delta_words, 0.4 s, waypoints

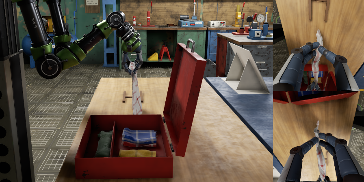R -20 304 1443, 3 100 0, -100 3 1, 0, tips 0 -9 146, 12 8 147, -12 7 148. L -19 304 1645, 3 100 0, 100 -3 -1, 0, tips 0 7 145, 12 -6 147, -12 -4 147. Base. Camera 545, 0 27 96, 100 0 0

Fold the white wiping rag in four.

R left 52 up 40 near 3 tipright 2t500520490i500485493m500484493 L left 52 up 41 near 3 tipright 2t500483491i500514493m500513493 B500500500
